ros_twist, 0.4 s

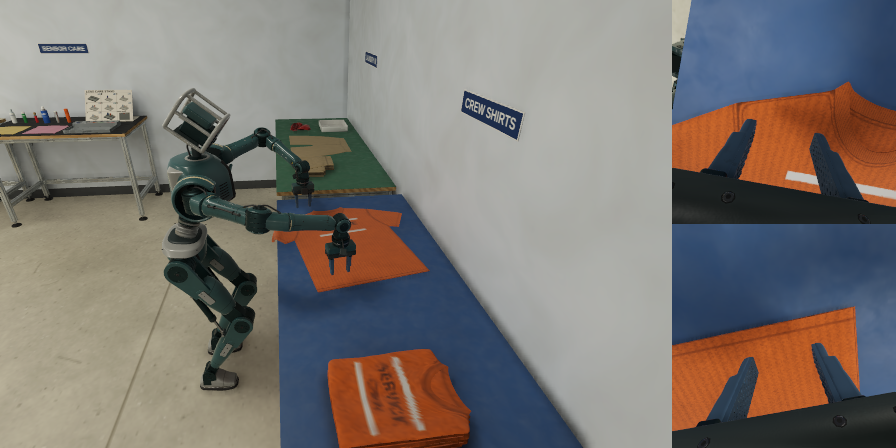R 587 -381 875, 0 -1 -100, -98 -19 0, 56. L 477 231 875, 0 0 -100, 98 18 0, 56. Base. Camera 397 -1622 1756, 12 87 -47, 99 -13 1

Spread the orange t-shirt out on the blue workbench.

right_twist: {linear: {x: 0.003, y: 0.000, z: -0.052}, angular: {x: 0.00, y: 0.00, z: 0.00}}
right_gripper: {position: 0.056}
left_twist: {linear: {x: 0.002, y: -0.001, z: -0.053}, angular: {x: 0.00, y: 0.00, z: 0.00}}
left_gripper: {position: 0.056}
cmd_vel: {linear: {x: 0.000, y: 0.000}, angular: {z: 0.000}}
